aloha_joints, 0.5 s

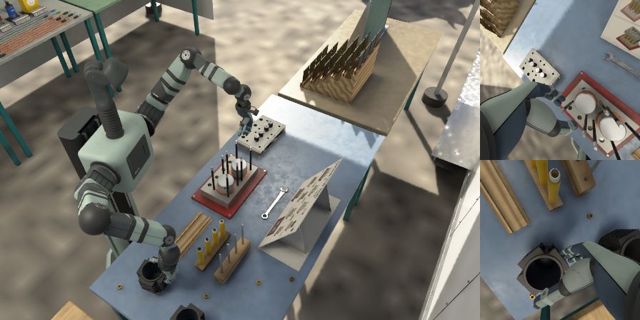R joints 137 40 18 110 53 -34 -35, 342 -317 134, -79 5 -61, 61 -3 -79, 81, tips 12 -11 103, 18 89 104, 3 89 105, -10 90 102. L joints 151 37 29 96 71 -40 26, 457 311 281, -14 -56 -82, -21 -79 57, 40, tips 12 -13 104, 20 -65 105, 6 -66 106, -8 -34 55. Torso joints 720. Base. Camera 847 -834 1428, -23 64 -74, 95 32 -1
[2.630, 0.652, 0.503, 1.682, 1.244, -0.699, 0.450, 0.49, 0.012, -0.013, 0.104, 0.020, -0.065, 0.105, 0.006, -0.066, 0.106, -0.008, -0.034, 0.055, 2.396, 0.695, 0.307, 1.925, 0.927, -0.592, -0.606, 1.00, 0.012, -0.011, 0.103, 0.018, 0.089, 0.104, 0.003, 0.089, 0.105, -0.010, 0.090, 0.102, 0.720, 0.000, 0.000, 0.000]

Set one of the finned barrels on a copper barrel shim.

[2.631, 0.653, 0.503, 1.683, 1.244, -0.699, 0.451, 0.50, 0.013, -0.013, 0.104, 0.020, -0.065, 0.105, 0.005, -0.066, 0.106, -0.008, -0.034, 0.055, 2.205, 0.694, 0.311, 1.879, 0.816, -0.468, -0.580, 1.00, 0.012, -0.010, 0.103, 0.018, 0.088, 0.104, 0.003, 0.089, 0.105, -0.010, 0.089, 0.102, 0.721, 0.000, 0.000, 0.000]
